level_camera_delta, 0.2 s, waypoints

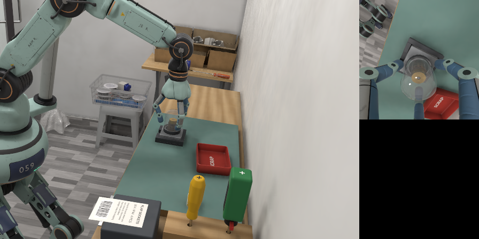R 41 518 1064, 1 100 -1, 99 -1 -16, 67, tips 0 -41 147, 36 20 147, -36 21 146. Base. Camera 606, 5 43 90, 99 -12 0

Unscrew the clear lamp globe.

R500500500501555501499t500499500i500500500m500500500 B500500500
